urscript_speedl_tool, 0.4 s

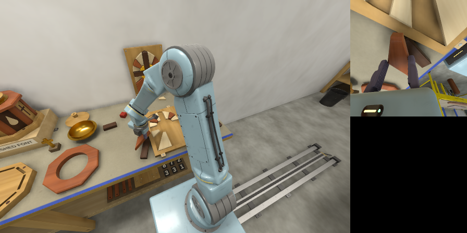R -165 543 392, 0 100 0, 88 0 -48, 45. Base. Head -22 45. Camera 1456, 0 71 71, 100 0 0

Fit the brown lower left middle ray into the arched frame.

speedl(in_tool([0.123, 0.131, 0.017, 0.01, 0.00, -0.75]), a=5)
rq_move(112)
set_base([0.000, 0.000, 0.000])
set_head([0.00, 0.00])
